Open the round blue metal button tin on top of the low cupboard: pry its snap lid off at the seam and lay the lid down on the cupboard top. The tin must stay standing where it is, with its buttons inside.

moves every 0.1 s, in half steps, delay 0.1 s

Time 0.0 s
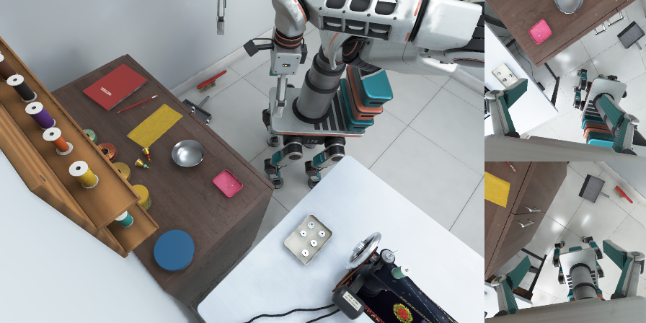C560 R495665485500600500501500600144e522596565 L536654388500600500500500600144e613577356

hold
L489508485500496506500
L475522462500490513500
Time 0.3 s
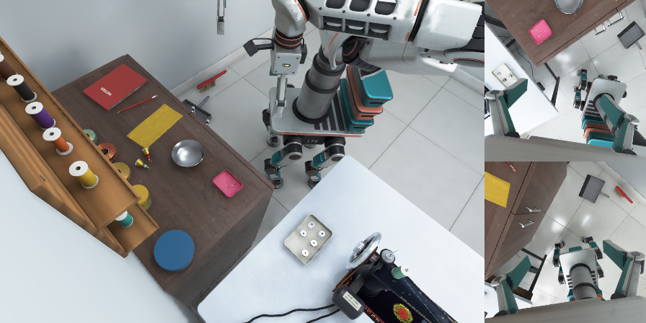C560 R495665485500600500501500600144e522596565 L536654388500600500500500600144e613577356

L457540434500482521500
L443552411498476527500
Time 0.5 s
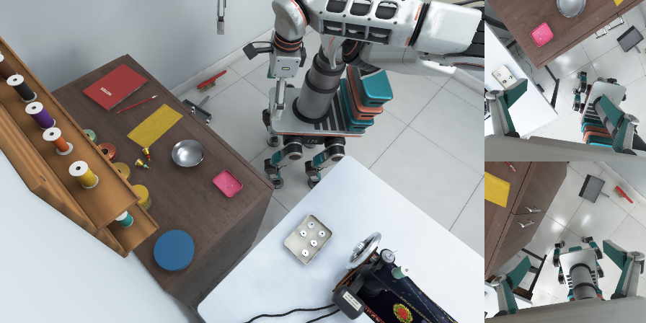C560 R495665486500600500501500600144e522596565 L534656386496600500498500600144e613579355

L433560397497474531500
L427564392494472534500
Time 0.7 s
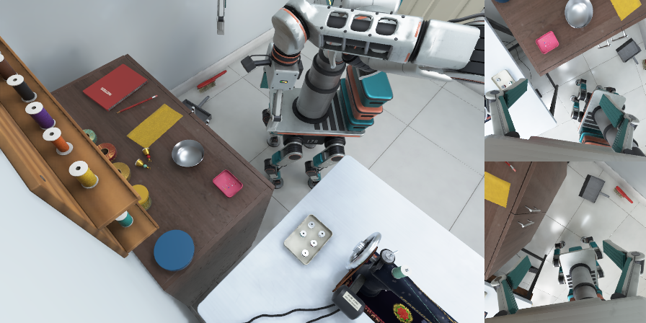C560 R495665485500600500501500600144e522596565 L529660378489599499491500600144e615583351

L425568391494474534500e512576452
L424570389491474535500e505574457
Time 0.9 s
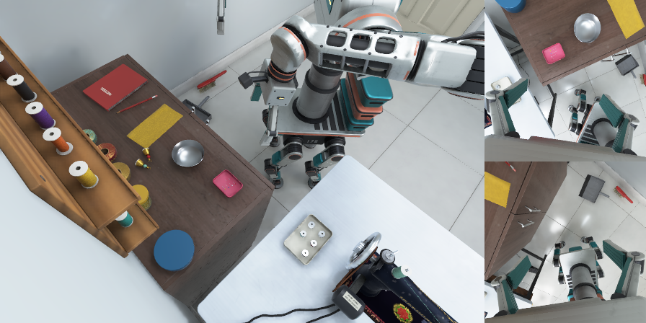C560 R495665485500600500501500600144e522596565 L524665370481598497484500599144e616589347

L424570389490474533500
L424570389490474533500
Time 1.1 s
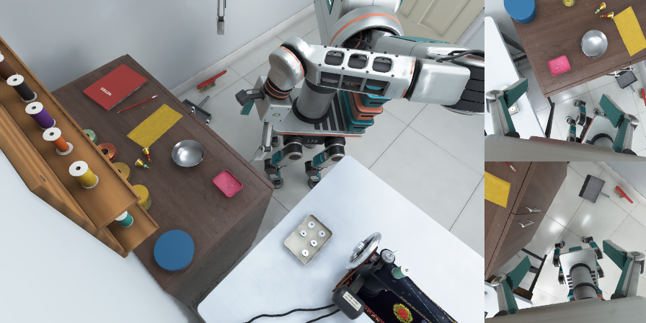C560 R495665485500600500501500600144e522596565 L518671361473596494477499597144e616595344

L424570392488474532500
L424570392488474532500
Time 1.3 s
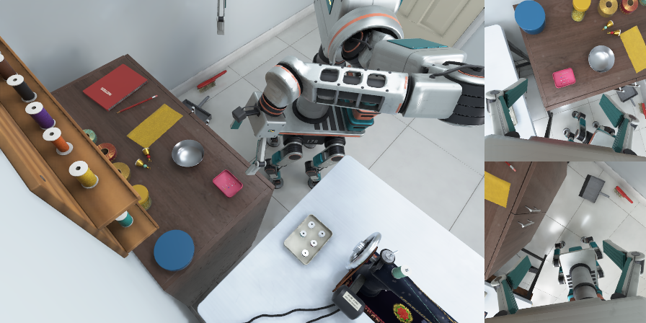C560 R495665485500600500501500600144e522596565 L512676353465593490470500595144e616600341

L426572393488474529500
L423572394486474528500
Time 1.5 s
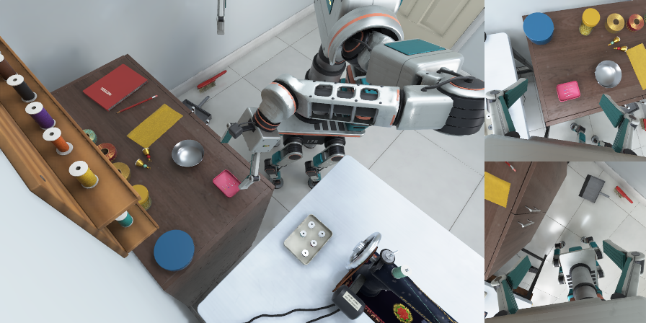C560 R495665485500600500501500600144e522596565 L506682344459590484463500593144e614604339

L423574394486476528500
L423574394484476528500
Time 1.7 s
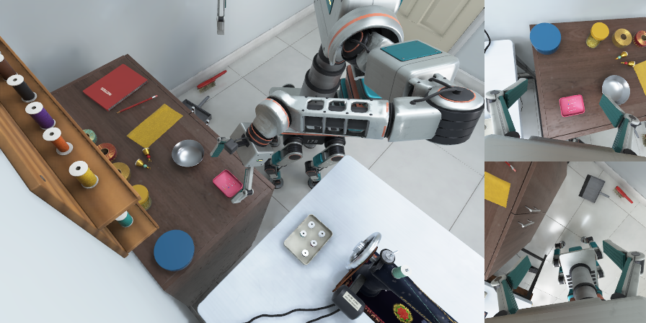C560 R495665485500600500501500600144e522596565 L500687336454586479457500590144e612609337

L424576395484476528500
L424576395483476525500
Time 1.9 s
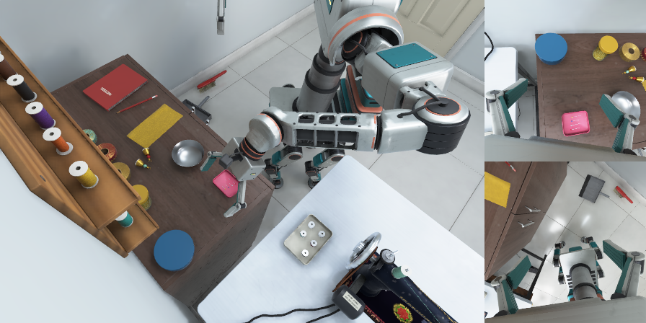C560 R495665485500600500501500600144e522596565 L494693327450582472452500588144e608614335

L429570404485480524500
L437560417486482519500
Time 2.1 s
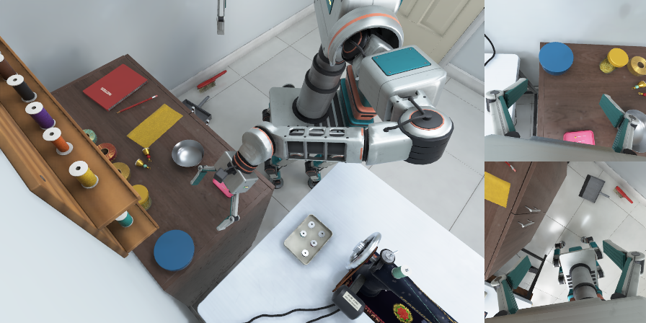C560 R495665485500600500501500600144e522596565 L488699319447577466446500584144e604621333

L456544441490486515500
L475526465
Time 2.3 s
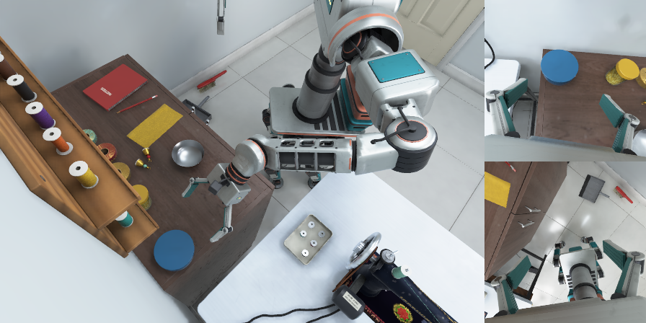C560 R495665485500600500501500600144e522596565 L484704313445574461443500582144e601628331

hold
L498502493497498503500
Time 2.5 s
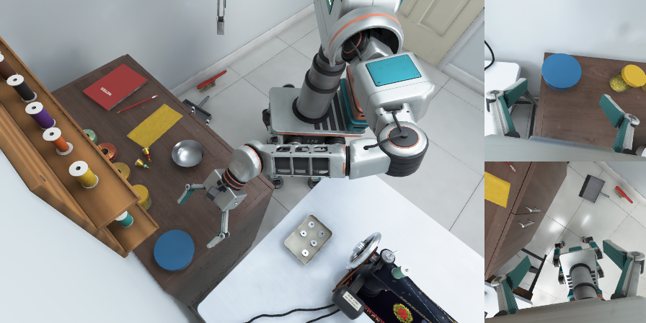C560 R495665485500600500501500600144e522596565 L482706310444572459441500580144e598632331

L500500497
hold
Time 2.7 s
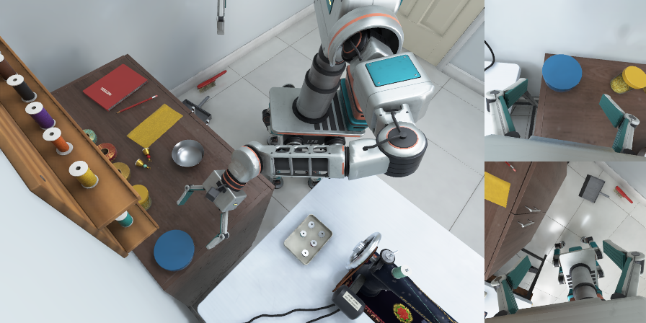C560 R495665485500600500501500600144e522596565 L482706310444571458440500580144e598633331

L498500499500500500493
L492512491
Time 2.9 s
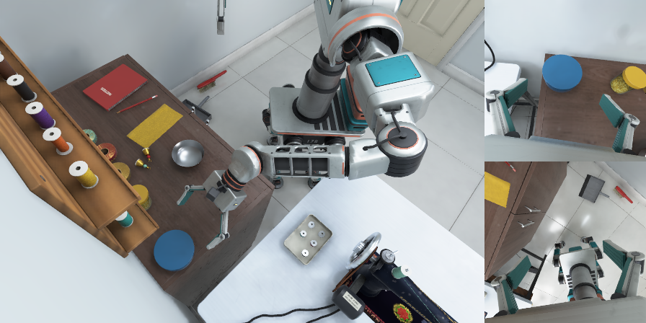C560 R495665485500600500501500600144e522596565 L482706310443571458440500580144e598633331

L481534479500500500486
L471556467
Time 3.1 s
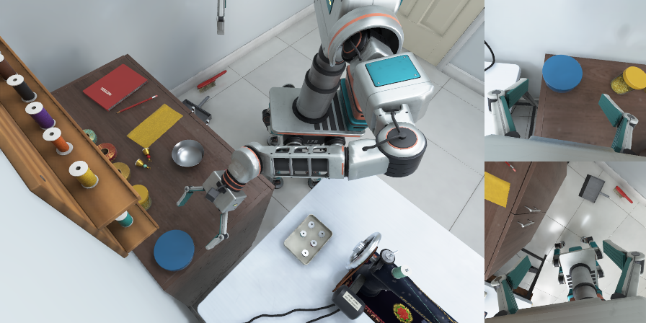C560 R495665485500600500501500600144e522596565 L481707309444571458440500580134e598633331

L463568460
L462572459
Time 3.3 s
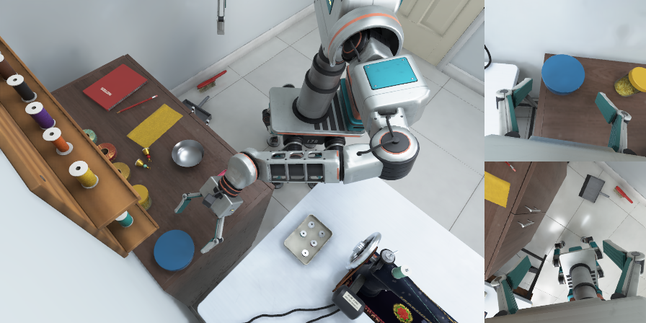C560 R495665485500600500501500600144e522596565 L479712306444571458440500580130e596637331

L460572460
L465562467
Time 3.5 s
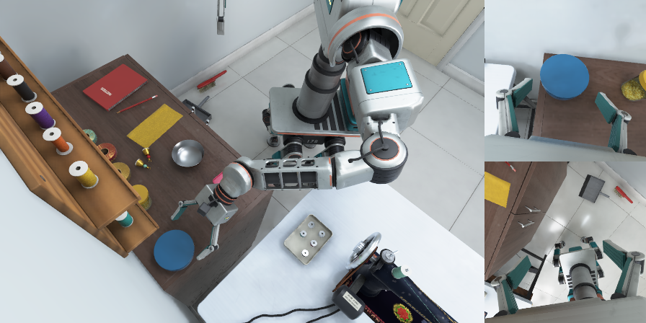C560 R495665485500600500501500600144e522596565 L476717303444571458440500580130e593643331

L473548474
L482530484
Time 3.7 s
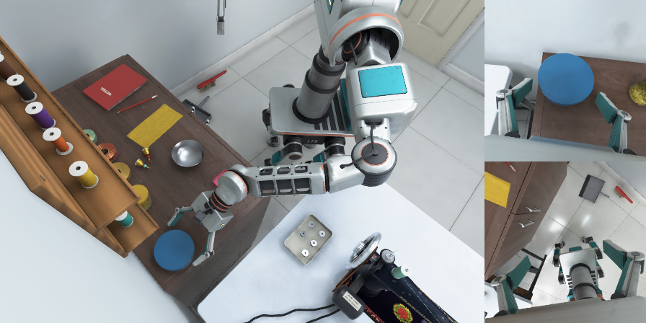C560 R495665485500600500501500600144e522596565 L473722300444571458440500580130e590649332

hold
hold
